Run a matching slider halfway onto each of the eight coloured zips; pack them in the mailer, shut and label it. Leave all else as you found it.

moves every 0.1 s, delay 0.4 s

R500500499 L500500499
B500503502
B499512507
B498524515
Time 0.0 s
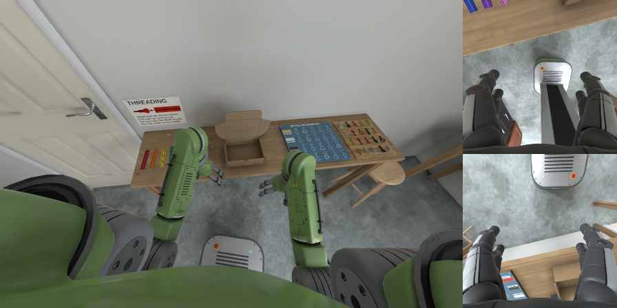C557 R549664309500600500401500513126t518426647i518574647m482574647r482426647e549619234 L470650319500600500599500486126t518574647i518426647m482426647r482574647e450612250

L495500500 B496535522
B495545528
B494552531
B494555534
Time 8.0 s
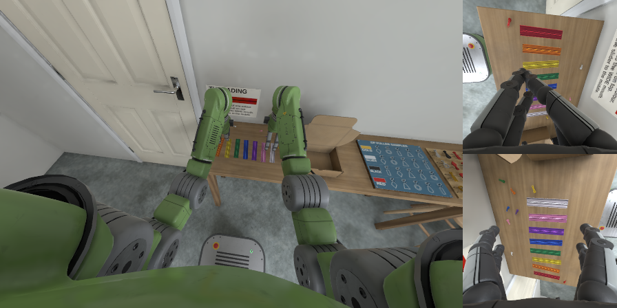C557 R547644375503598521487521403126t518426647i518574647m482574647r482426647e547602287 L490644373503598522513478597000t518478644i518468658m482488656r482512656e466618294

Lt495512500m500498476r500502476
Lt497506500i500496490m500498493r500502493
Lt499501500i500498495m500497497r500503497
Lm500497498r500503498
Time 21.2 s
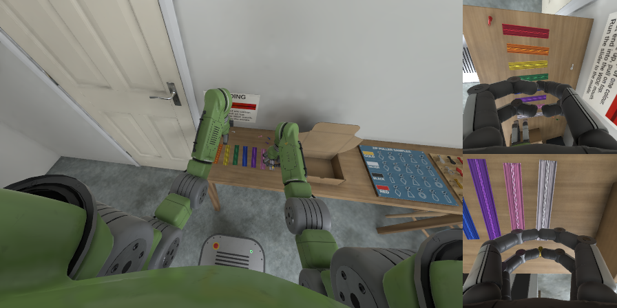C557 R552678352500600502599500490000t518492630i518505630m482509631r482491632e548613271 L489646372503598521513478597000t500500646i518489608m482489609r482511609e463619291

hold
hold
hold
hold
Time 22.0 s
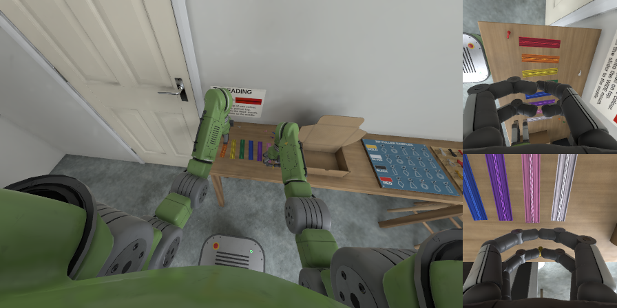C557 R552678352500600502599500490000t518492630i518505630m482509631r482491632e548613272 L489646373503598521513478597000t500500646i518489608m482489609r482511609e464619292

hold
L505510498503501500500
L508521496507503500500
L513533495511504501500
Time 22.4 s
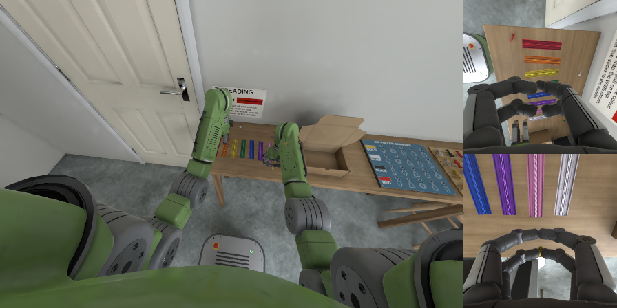C557 R553677354501600503599499490000t518492630i518505630m482509631r482491632e551613275 L490645374504597522513478597000t500500646i518489608m482489609r482511609e466619295

L517543496513505501500
L519546498514505501500
L518542498514505501500
L513531498510504501500
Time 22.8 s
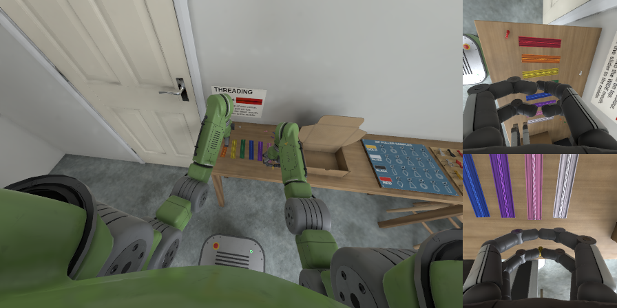C557 R553677353501600503599500490000t518492630i518505630m482509631r482491632e550613273 L492652374504596528516471594000t500500646i518489608m482489609r482511609e466627289

L508520498507502500500
L504509498
L500502498
hold
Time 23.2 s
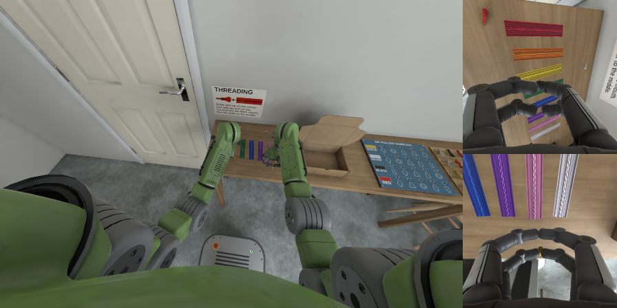C557 R553677353501600503599500490000t518492630i518505630m482509631r482491632e550613274 L500670373504589546524455586000t500500646i518489608m482489609r482511609e464636278

hold
L499509499
L499518499500501500500
L498520499
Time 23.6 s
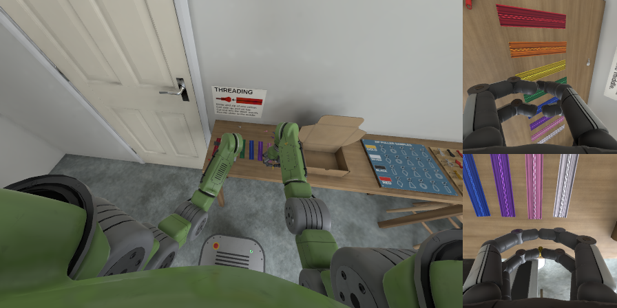C557 R553677353501600503599500490000t518492630i518505630m482509631r482491632e550613274 L502674373505587549524451584000t500500646i518489608m482489609r482511609e464637276

L498517499
L499512498501500500500
L500506499
L500505499
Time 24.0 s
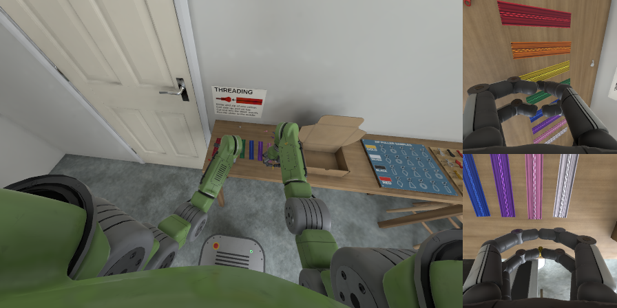C557 R553677353501600503599500490000t518492630i518505630m482509631r482491632e550613274 L501680373505587549525451584000t500500646i518489608m482489609r482511609e463638275

L499506498
L499507498t500501501
hold
hold
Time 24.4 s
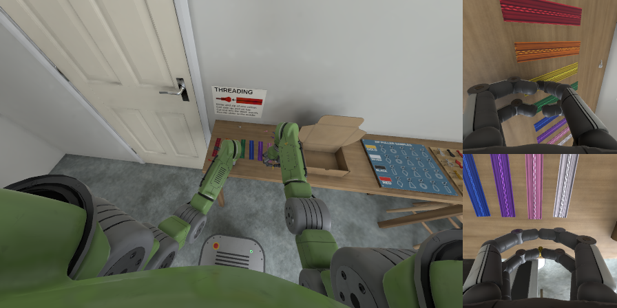C557 R553677353501600503599500490000t518492630i518505630m482509631r482491632e550613274 L501684374505586551525450583000t500499646i518489608m482489609r482511609e463639274

L499506492
L498506484
L497505472
L496503462t500494498
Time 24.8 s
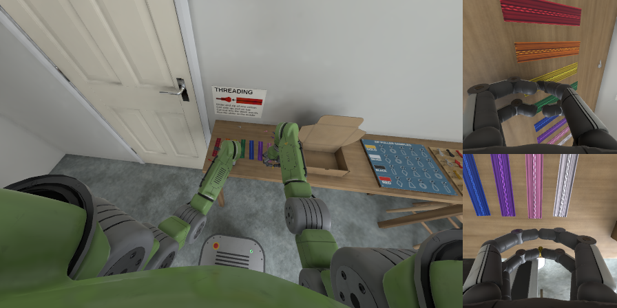C557 R553677354501600503599500490000t518492630i518505630m482509631r482491632e550613275 L501684374505586551525449583000t500500646i518489608m482489609r482511609e463639274

L495502457
L494502457t500492497
L495502461t501493497
L497501468t501493497
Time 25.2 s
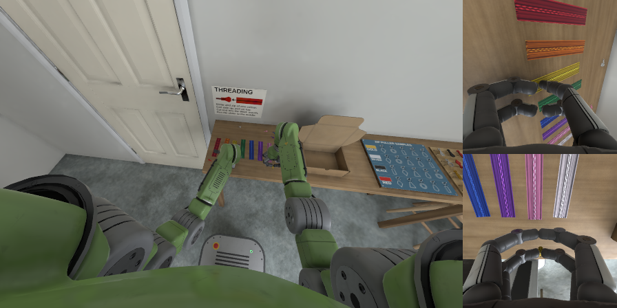C557 R553677353501600503599500490000t518492630i518505630m482509631r482491632e550613274 L500684365505586551525449583001t500506649i518489608m482489609r482511609e458641265

L498501479t501494497
L498501488
L499498494
L500494497t500497499
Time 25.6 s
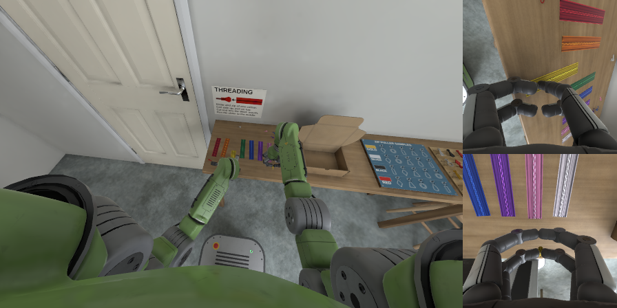C557 R553677353501600503599500490000t518492630i518505630m482509631r482491632e550613275 L499684349505586551525450583000t500501647i518489608m482489609r482511609e452642253

L500488498t500501501
L499485497501500500500t500503502
L498489488508500499500t500504502
L497496477516501498500
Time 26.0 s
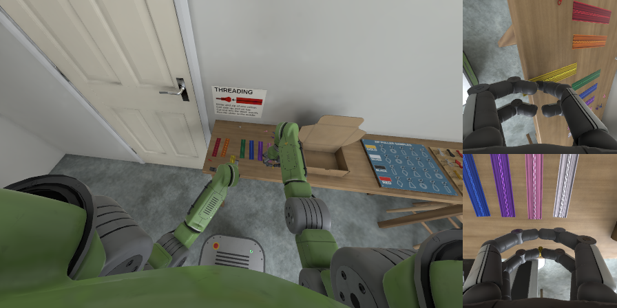C557 R553677353501600503599500490000t518492630i518505630m482509631r482491632e550613274 L498683344505586550525450583000t500496645i518489608m482489609r482511609e450642251

L496501469523501497500
L496504464527501497500
L496505463528501497500
L497506464527502497500
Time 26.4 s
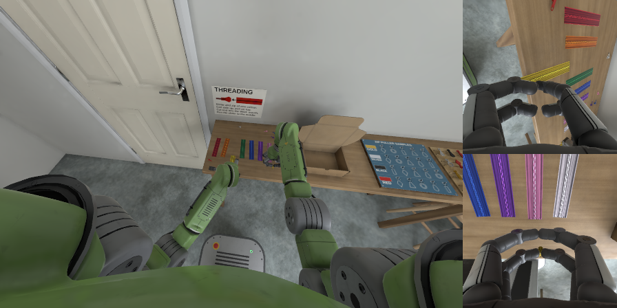C557 R553677353501600503599500490000t518492630i518505630m482509631r482491632e550613274 L497678341506582557525443579000t500499647i518489608m482489609r482511609e444641244

R500500500 L498506468525502497500
L498505473522502497500
L499503481516502497500
L500501488510501498500
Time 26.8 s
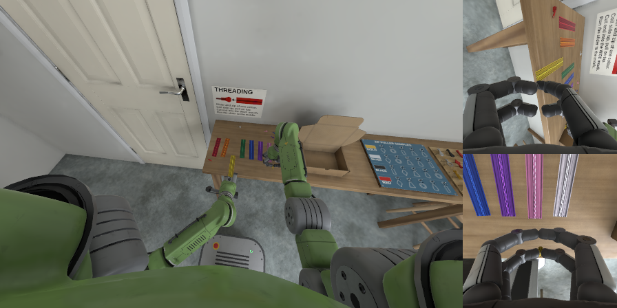C557 R553677354501600503599500490000t518492630i518505630m482509631r482491632e551613275 L496679327509554584523417551000t500500647i518489608m482489609r482511609e421638239

L501500493
hold
L500500499501500500500
hold
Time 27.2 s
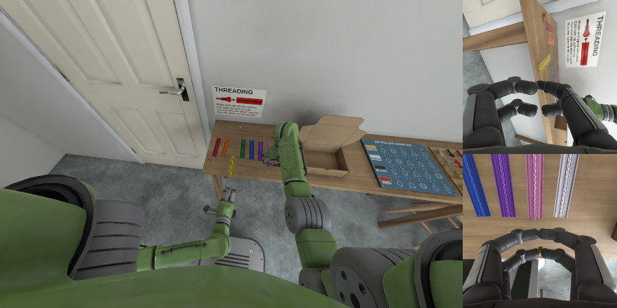C557 R553677353501600503599500490000t518492630i518505630m482509631r482491632e550613274 L495680317513528595520405525000t500500647i518489608m482489609r482511609e415637248

hold
R490500498
R479501496
R467501494
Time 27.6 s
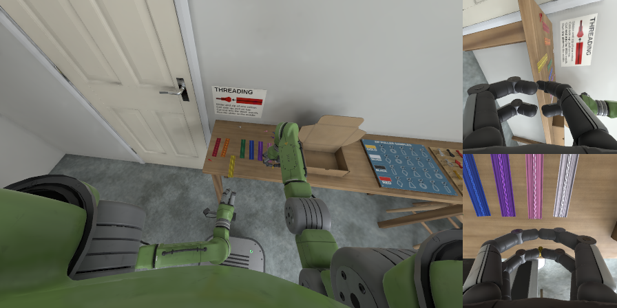C557 R553677353501600503599500490000t518492630i518505630m482509631r482491632e550613275 L495680316513525596520405523000t500500647i518489608m482489609r482511609e415637249

R457501493
R451502493
R449503492
R449502492
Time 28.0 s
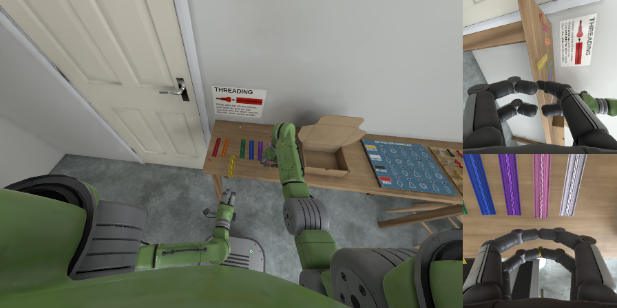C557 R547678352501600503599499490000t518492630i518505630m482509631r482491632e548614273 L495680316513525596520405523000t500500647i518489608m482489609r482511609e415637249

R449502493
R449502492
R451503491
R462507488
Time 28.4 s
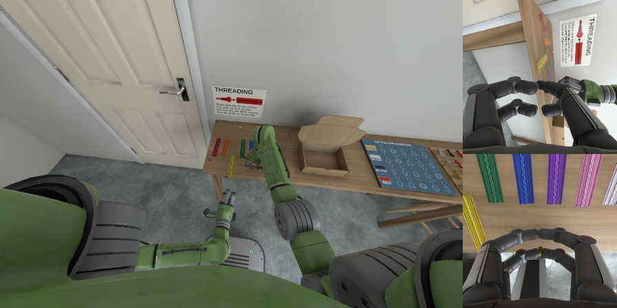C557 R525679350501600503599499490000t518492630i518505630m482509631r482491632e541615273 L495680316513526596520405523000t500500647i518489608m482489609r482511609e415637249

R474511485
R487512485501500502500
R496511487
R501510492
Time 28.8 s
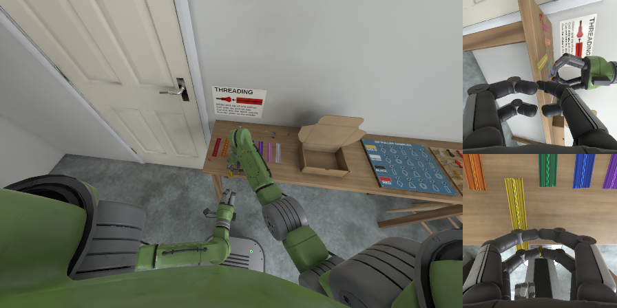C557 R504680346502600503599499490000t518492630i518505630m482509631r482491632e534616274 L495680316513526596520405523000t500500647i518489608m482489609r482511609e416637249

R501507497
hold
hold
hold
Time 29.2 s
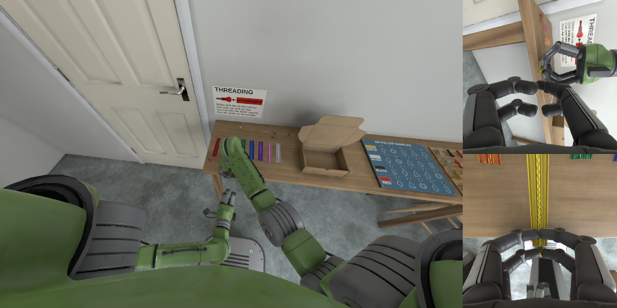C557 R498686341500600504599500490000t518492630i518505630m482509631r482491632e534619270 L495680316513525596520405523000t500500647i518489608m482489609r482511609e415637249

hold
hold
R501500499
R501500499
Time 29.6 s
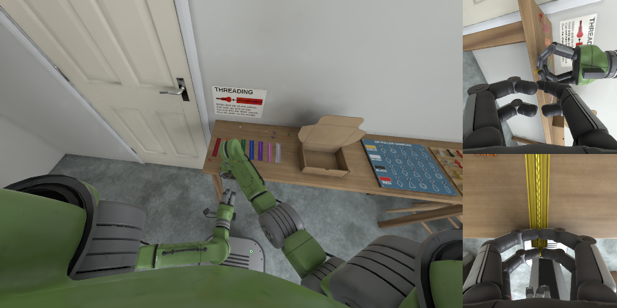C557 R498687341500600504599500490000t518492630i518505630m482509631r482491632e534620270 L495680316513526596520405523000t500500647i518489608m482489609r482511609e416637249

R501499499
hold
R501499499
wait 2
R499499500
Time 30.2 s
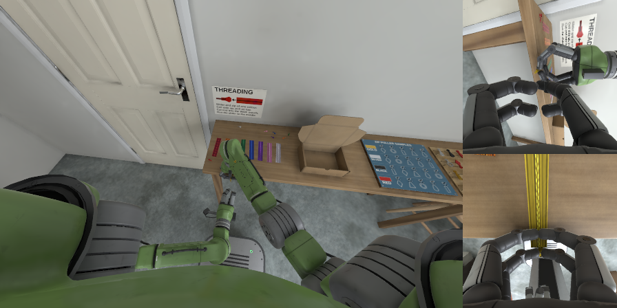C557 R499687341500600504599500490000t518492630i518505630m482509631r482491632e534620270 L495680316513526596520405523000t500500647i518489608m482489609r482511609e415637249

R498498501499501499500
R499499502
R500499503
R501499503
R502500502
R501500502
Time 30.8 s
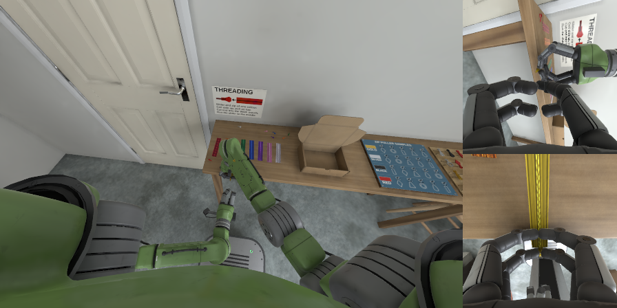C557 R498687341501600503599499489000t518492630i518505630m482509631r482491632e533619271 L495680316513526596520405523000t500500647i518489608m482489609r482511609e416637249

R501499502
hold
hold
R500499497
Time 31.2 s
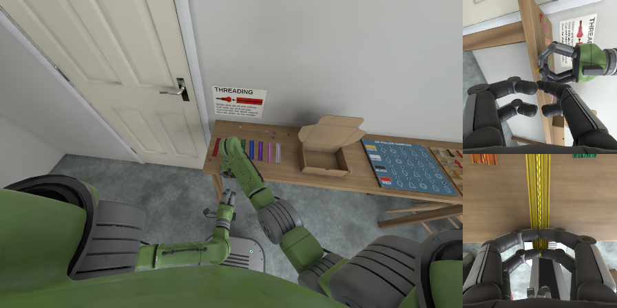C557 R498687343501600503599499489000t518492630i518505630m482509631r482491632e533619273 L495680316513526596520405523000t500500647i518489608m482489609r482511609e415637249

R500499495
R500499496
hold
hold
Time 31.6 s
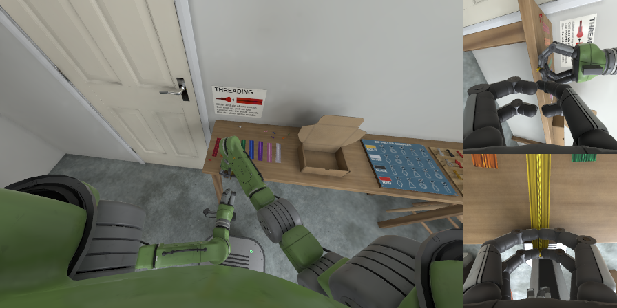C557 R498687343501600503599499489000t518492630i518505630m482509631r482491632e533619273 L495680316513526596520405523000t500500647i518489608m482489609r482511609e415637249

R501498501 L501502509
R501497504 L502504520500501500500
R501497507 L502505527
R502498509 L502506529499502500500
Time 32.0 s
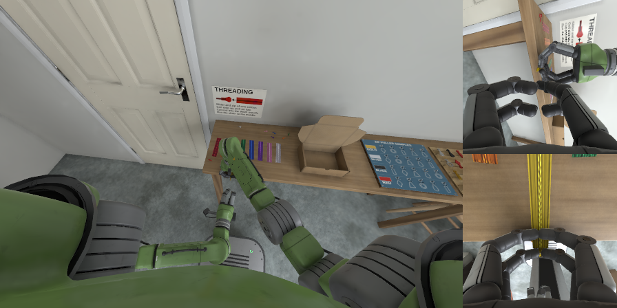C557 R498687342501600503599499489000t518492630i518505630m482509631r482491632e533619272 L495680316513526596520405523000t500500647i518489608m482489609r482511609e415637249

R502499509 L503505525
R501501506 L503503520
L502501517
Rr500505497 L502500515
